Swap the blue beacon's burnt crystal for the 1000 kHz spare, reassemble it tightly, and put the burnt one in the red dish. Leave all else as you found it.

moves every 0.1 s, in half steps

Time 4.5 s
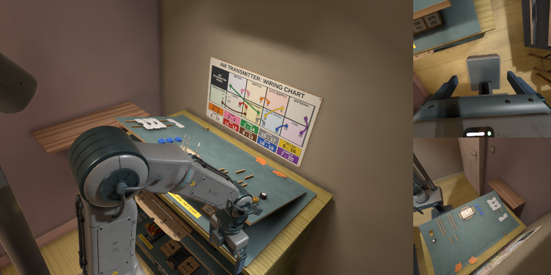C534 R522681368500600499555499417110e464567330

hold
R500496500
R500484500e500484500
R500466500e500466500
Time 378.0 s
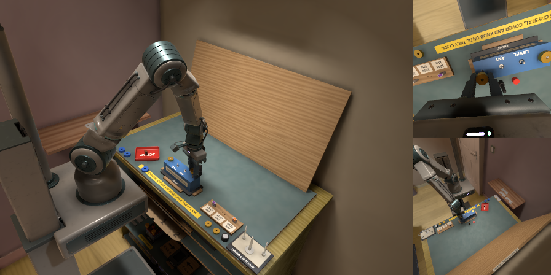C534 R496694472501600500437500578026e474562428

R497514497499462502500
R498510500500488502500
R500504500500496500500
hold
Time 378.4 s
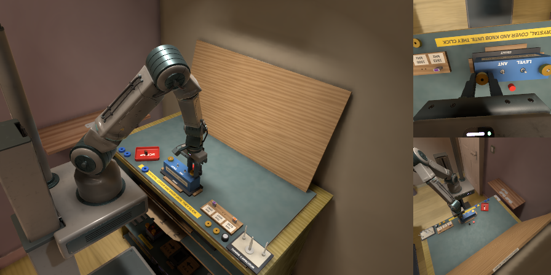C534 R496696471500600500430500571026e476564426

hold
hold
hold
R498502499
R498504500
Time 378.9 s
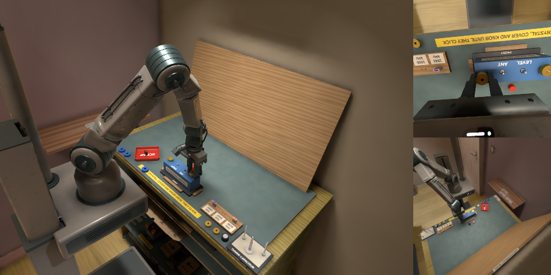C534 R496696471500600500430500571026e476564427

R498508500
R500510500
R500510500
R500508500
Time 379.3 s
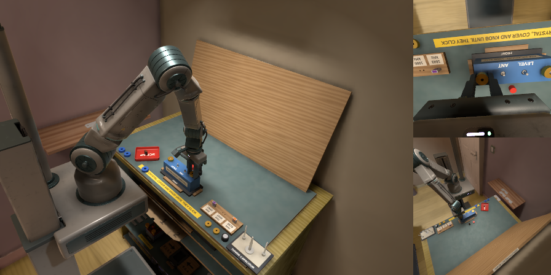C534 R495698471500600500430500571026e477565428

R500508500
R500510500
R500508500
R500504500
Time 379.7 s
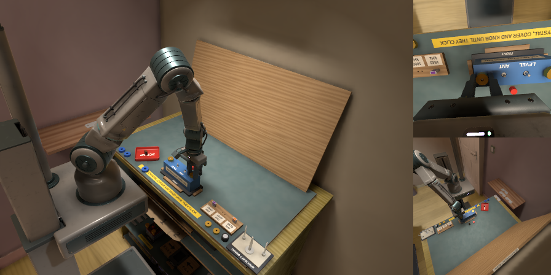C534 R495700471500600500430500572026e478566428

R500500500
hold
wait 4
R500500500500548498500
R500502500501594498500
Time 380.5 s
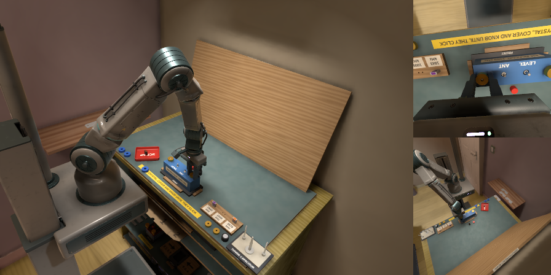C534 R495700471500600500438500579026e478565430

R500502500502618500500
R500502500502620500500
R500502500500622500500
R500502500502620500500
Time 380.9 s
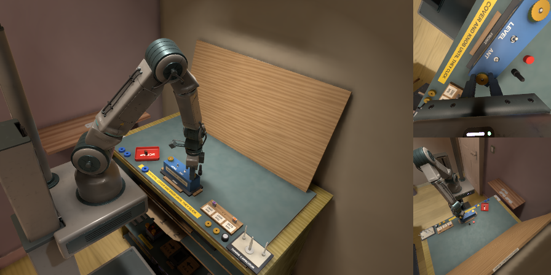C534 R495700471500600500518500598026e473562438

R500502500502620500500
R500502500502620500500
R500500500502620500500
R500500500502620500500
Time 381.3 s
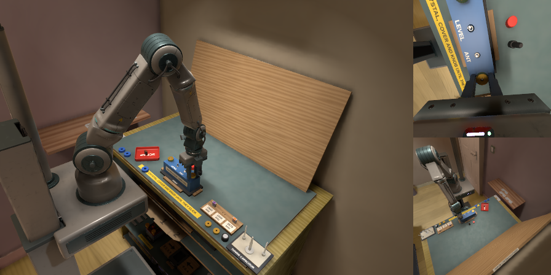C534 R496700471500600500586500551026e469561445

R500500500502620500500
R500500500502620500500
R500500500502620500500
R500500500502620500500
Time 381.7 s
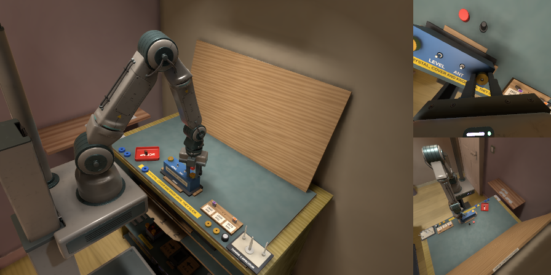C534 R496700471500600500595500469026e466560452

R500500500502618500500
R500500500502618500500
R500500500502620500500
R500500500502620500500
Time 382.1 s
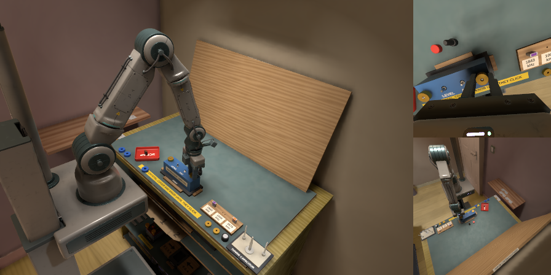C534 R496700471500600500539500408026e462560458

R500500500502618500500
R500500500502618501500
R500500502502620501500
R500500502502620500500
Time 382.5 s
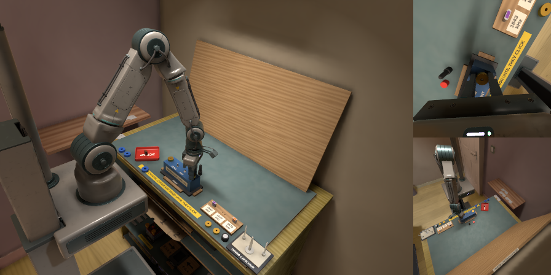C534 R496700471500600499467499406026e458561466

R500500502502620500500e479510540
R500500502504618501500
R500500502504618499500
R500500502502620500500
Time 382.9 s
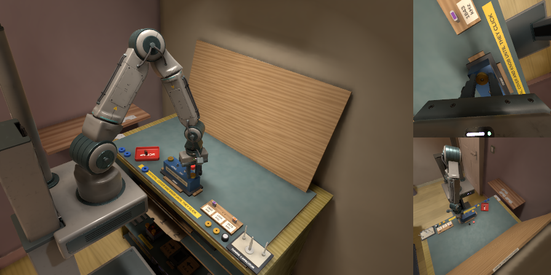C534 R496700470500600500404500473026e454563473

R502500501502620500500
R503500503502620501500
R503500503502618501500
R503500503502612501500
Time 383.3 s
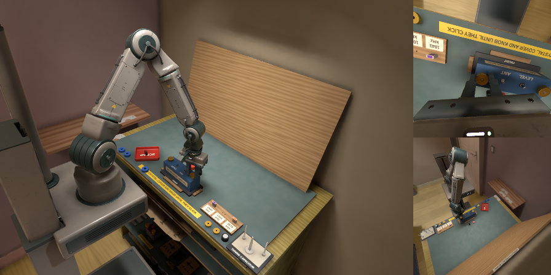C534 R496700470500600500416500555026e449566482

R502500501502572501500
R502500501502528500500
hold
hold
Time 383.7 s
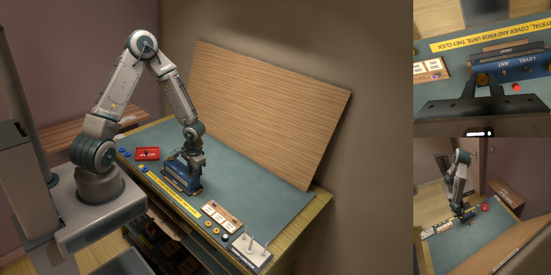C534 R496700470501600500438501579026e447568485

R502500501500498502510
hold
hold
R498500500502500500500
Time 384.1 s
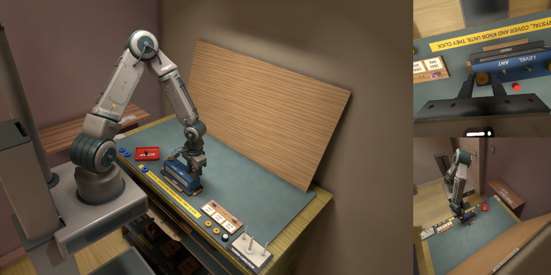C534 R496700471500600499438500578036e448568485

R498500500502492500500
R500500500500452498500
R500500498500408498500
R500500498500386498500
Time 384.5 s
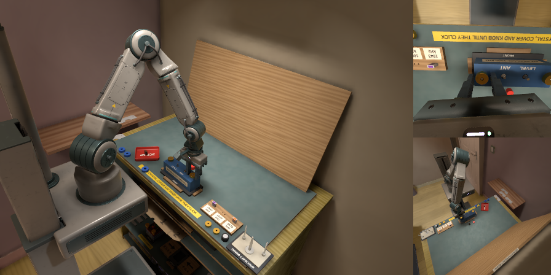C534 R496700471501600500423501563036e449566482

R500500500500380500500
R500500500498380499500
R500500500500380498500
R500498500500380500500
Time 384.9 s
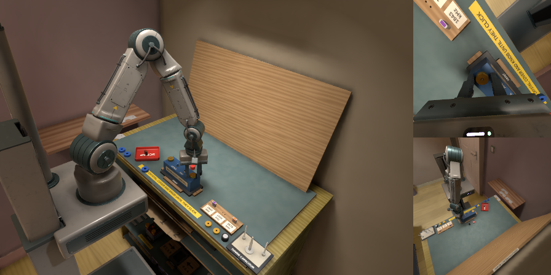C534 R496700471501600500404501474036e454563473

R500498500500380500500
R500500500500380498500
R500500498500382498500
R500500498498382499500
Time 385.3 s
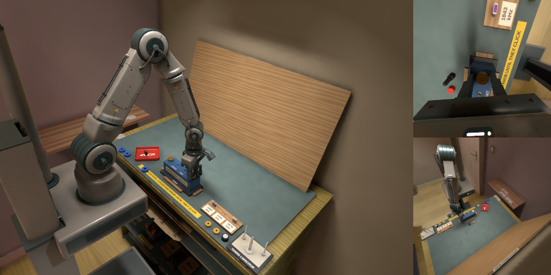C534 R496700471501600500456501410036e458561465

R500500500498380500500
R500500500498380500500
R500498500500382500500
R500500500500382500500
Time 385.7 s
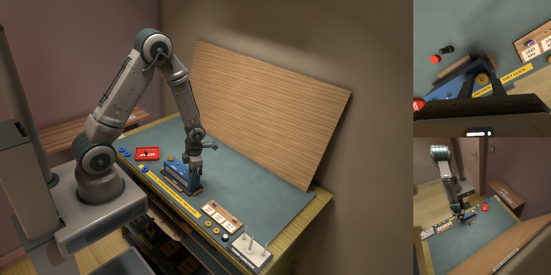C534 R496700471500600500539500408036e462560459

R500500498500380498500
R500500498500380498500
R498500500498382500500
R500500500498382500500
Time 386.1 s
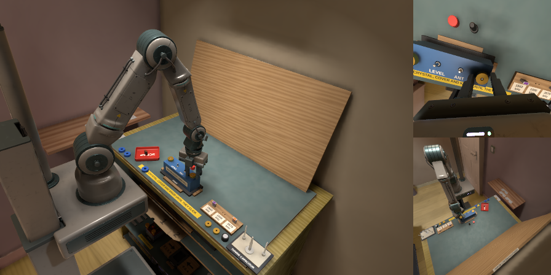C534 R496700471500600500595500469036e466560452

R500500500498380500500
R500500498500380500500
R500500500500382500500
R500500500500382500500
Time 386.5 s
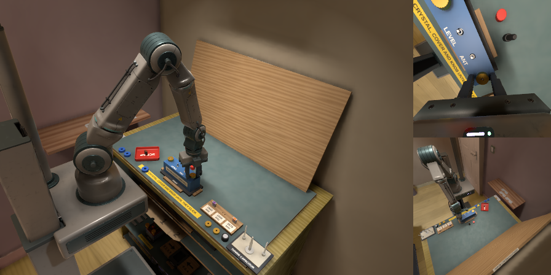C534 R496700471500600500586500551036e470561445

R500500500500380498500
R500500498500380500500
R500500500498382500500
R500500500498382500500
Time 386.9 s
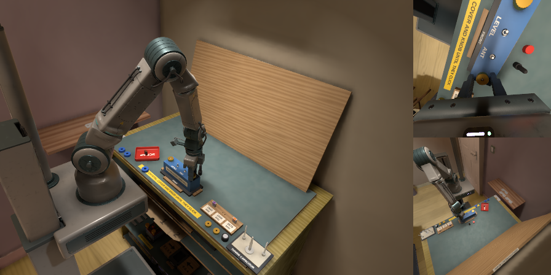C534 R496700471500600500518500598036e474562437

R500500500500380500500
R498500500500380500500e518514465
R500500498500390500500
R500500500500428500500
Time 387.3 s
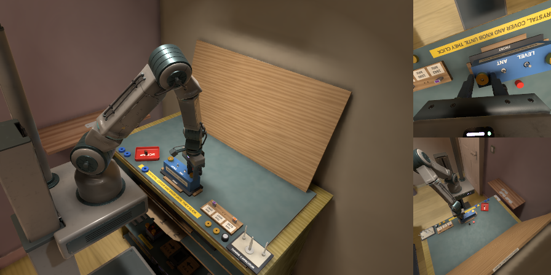C534 R495700472500600500440500580036e478565430

R500500500
R500500502500496500500
hold
hold
